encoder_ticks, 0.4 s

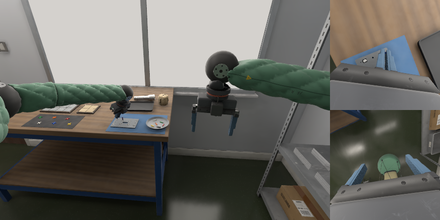R joints 95 36 -81 118 -81 99 -98, 639 -49 230, 0 0 -100, 0 -100 0, 110. L joints 97 44 -112 76 68 -77 99, 981 480 30, 23 45 -86, 88 -48 -1, 4. Torso joints 619. Camera 155 19 554, 86 17 -47, 19 -98 0
3133,2461,1125,3388,1126,3170,937,110,3146,2546,773,2908,2819,1171,3174,4,619

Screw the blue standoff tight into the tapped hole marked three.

3135,2462,1127,3385,1130,3172,935,110,3175,2641,747,2990,2869,1440,2674,0,614
